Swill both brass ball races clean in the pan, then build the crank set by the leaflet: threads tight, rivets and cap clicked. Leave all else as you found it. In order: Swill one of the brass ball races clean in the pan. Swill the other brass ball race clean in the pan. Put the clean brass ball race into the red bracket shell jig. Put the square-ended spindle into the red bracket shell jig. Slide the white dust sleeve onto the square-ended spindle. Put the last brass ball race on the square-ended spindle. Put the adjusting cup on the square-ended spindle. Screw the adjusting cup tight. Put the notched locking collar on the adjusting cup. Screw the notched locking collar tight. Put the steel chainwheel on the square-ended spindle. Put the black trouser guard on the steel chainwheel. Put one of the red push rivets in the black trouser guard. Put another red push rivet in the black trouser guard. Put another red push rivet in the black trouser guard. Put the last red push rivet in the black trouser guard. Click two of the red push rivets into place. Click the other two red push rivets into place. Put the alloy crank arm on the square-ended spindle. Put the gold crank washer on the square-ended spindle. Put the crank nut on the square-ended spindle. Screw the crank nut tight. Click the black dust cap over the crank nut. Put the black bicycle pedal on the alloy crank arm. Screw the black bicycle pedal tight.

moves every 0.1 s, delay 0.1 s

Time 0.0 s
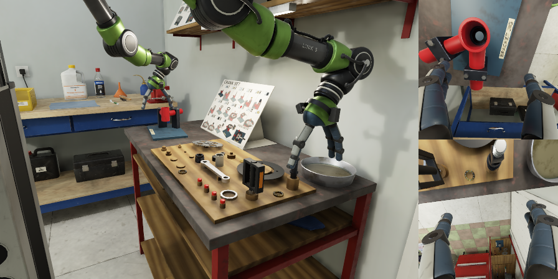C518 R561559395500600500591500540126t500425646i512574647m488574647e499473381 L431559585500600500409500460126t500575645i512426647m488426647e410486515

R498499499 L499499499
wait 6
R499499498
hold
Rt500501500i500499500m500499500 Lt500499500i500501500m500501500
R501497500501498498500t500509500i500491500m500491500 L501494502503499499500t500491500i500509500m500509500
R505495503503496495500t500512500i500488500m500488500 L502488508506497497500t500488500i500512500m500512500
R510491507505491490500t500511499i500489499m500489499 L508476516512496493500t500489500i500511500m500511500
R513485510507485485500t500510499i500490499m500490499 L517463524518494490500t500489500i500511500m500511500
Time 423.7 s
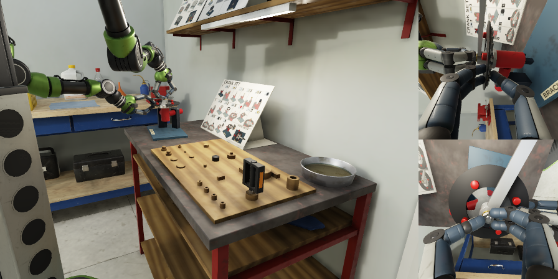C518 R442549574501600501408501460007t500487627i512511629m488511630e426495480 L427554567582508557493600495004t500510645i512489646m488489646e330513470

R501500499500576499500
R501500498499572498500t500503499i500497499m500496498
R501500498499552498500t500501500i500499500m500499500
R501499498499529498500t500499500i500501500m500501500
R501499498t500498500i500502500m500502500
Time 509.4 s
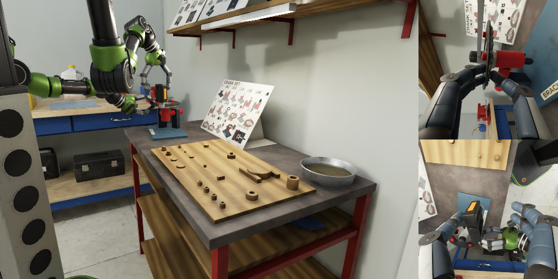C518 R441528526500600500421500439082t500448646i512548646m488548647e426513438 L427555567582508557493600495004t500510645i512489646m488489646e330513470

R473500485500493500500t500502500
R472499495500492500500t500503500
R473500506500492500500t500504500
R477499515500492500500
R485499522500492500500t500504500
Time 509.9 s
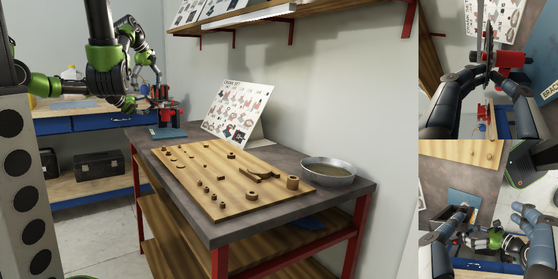C518 R431528525501600500427501431080t500451645i512548646m488548647e424513436 L427555567582509557493600495004t500510645i512489646m488489646e330513470

R495499526500492501500t500502501
R505500527500492501500 Lm500508497
R516500524500493500500
R524500518500492500500t500498500
R526499514500492500500
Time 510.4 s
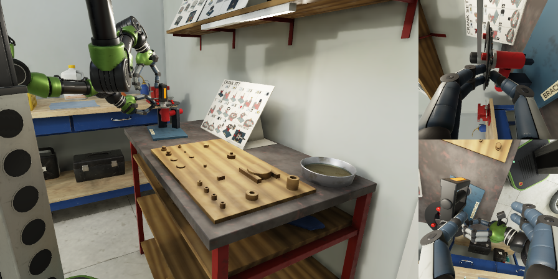C518 R433528535500600500435500424077t500454646i512548646m488548647e424511444 L427554566582508557493600495004t500510645i512489646m488489646e330513470

R519499513501492500500t500497500
R512499512501493500500t500497500
R506499511501493500500t500497500
R508499507500493500500
R513500501500492500500
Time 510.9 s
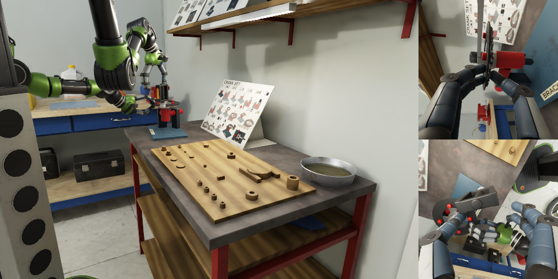C518 R439528540500600500444500417080t500451646i512548646m488548647e426511448 L427555566582509557493600495004t500510645i512489646m488489646e330513470

R519500495500492500500
R521499490500492500500t500501500
R518499489500494500500
R511499492500496500500
hold
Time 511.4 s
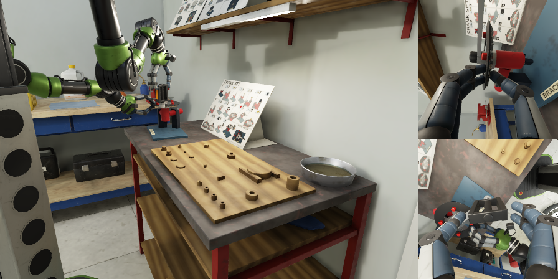C518 R446528537500600500452500412080t500451646i512548646m488548647e428511445 L427554566582509557493600495004t500510645i512489646m488489646e330513470

hold
hold
hold
R497500500501499499500
R495500501501498499500t500503500i500496500m500496500
R495500502t500504500i500495500m500495500
